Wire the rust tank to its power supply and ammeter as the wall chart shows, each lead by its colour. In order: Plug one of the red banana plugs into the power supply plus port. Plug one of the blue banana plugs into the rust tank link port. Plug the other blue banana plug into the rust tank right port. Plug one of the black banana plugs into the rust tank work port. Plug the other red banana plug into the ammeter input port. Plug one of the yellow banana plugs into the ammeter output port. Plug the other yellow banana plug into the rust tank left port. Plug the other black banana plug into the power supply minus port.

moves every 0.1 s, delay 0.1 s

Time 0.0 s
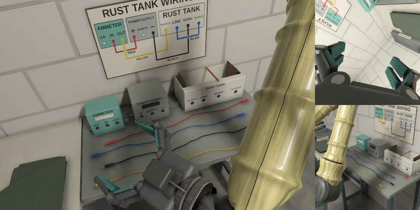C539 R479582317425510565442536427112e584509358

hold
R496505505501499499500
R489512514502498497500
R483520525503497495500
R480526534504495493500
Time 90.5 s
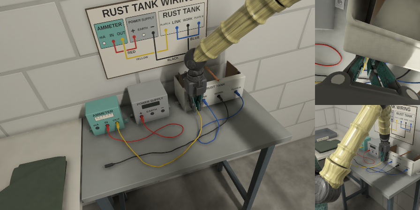C539 R530660435501600499597500526010e603521384

hold
hold
hold
hold
hold
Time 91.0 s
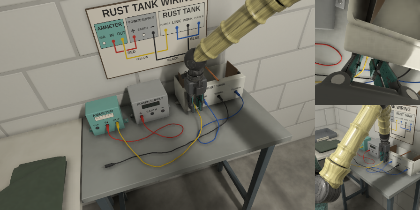C539 R530660435500600499597500526024e603521384

R499488493505499502500
R496477486509497504506
R487476479511494506500
R477485478512491507508
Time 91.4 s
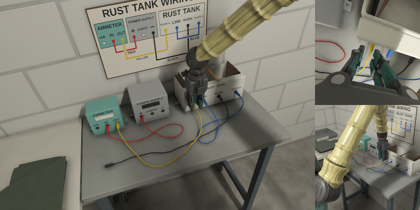C539 R528653431496600508596501529031e603516377

R471492479511488508500
R470493478511487509503
R470493477510486508500e487490478
R468494476508485506500
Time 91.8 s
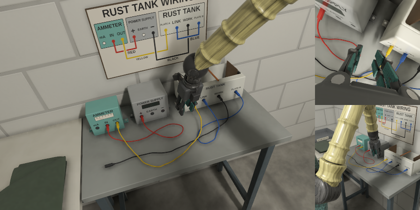C539 R517650423484596522590505543038e597508364

R467496476506483503500
R468498475505482501503
R469498475505482500500
R470499477505482499500
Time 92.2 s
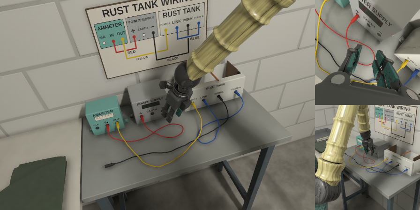C539 R502648412473593526574503567041e591506358

R470499478504482498500
R471499478504482497500
R472499478504482497500e491507506
R471500477504482498500e491508507
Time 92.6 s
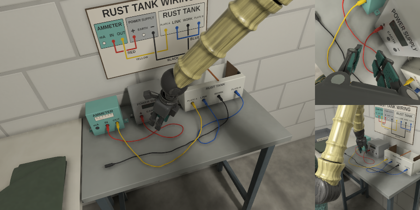C539 R490648404470592525556496583041e586508358

R471501478504482498500e489508506
R471502478505482498500e487509505
R470504476505482498500e485510506
R468505475504482498500
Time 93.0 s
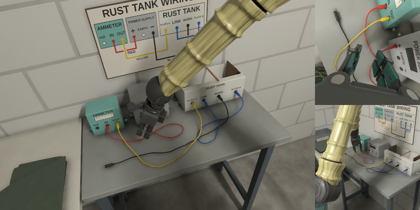C539 R475649393467592522528487595041e581512360

R467508474503482498500
R466512473503482498500
R465516472503483497500
R464519473502484496500
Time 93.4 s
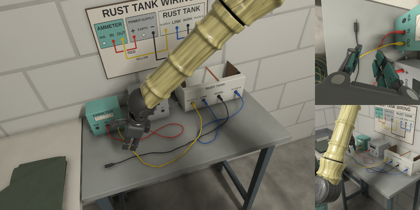C539 R463652384465592518504483598041e572518364

R469518477502487496500e475525511
R477514482501490498500e480520507
R487507489501494499500e489511503
R495503495e495504501
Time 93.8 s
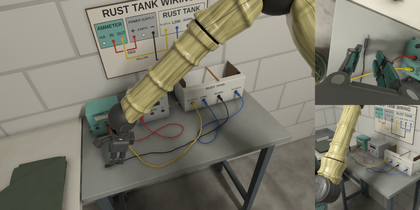C539 R448660374468594513482480596041e561528368

R499501498500499500500e499501500
hold
R500500500
hold
hold
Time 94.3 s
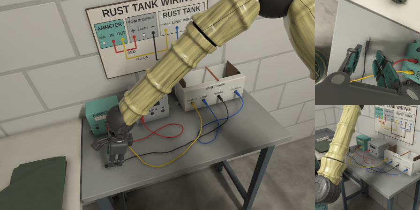C539 R447660373468594513481480596041e559529368

hold
hold
R500500501
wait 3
R498503500498500496484
